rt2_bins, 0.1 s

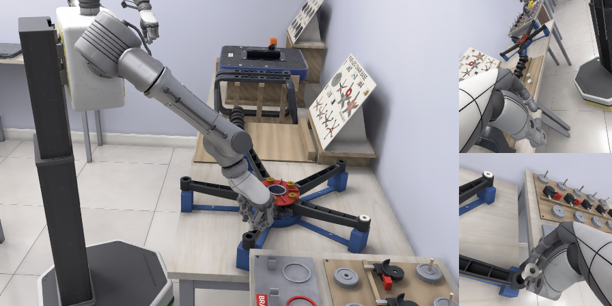R 324 -676 942, -1 17 -99, 59 -80 -14, 19, tips 15 31 133, 25 67 135, 7 66 134, -11 47 60. L 365 578 1093, 0 0 -100, -17 99 0, 4, tips 17 -36 122, 19 -66 124, 7 -47 80, -11 -43 71. Base. Camera -117 -1516 1620, 36 81 -46, 92 -38 4

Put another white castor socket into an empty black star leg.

0 128 128 128 128 128 128 246 128 128 128 128 128 128 128 128 128 128 128 128 128 128 128 128 128 128 246 128 128 128 128 128 128 128 128 128 128 128 128 128 128 128
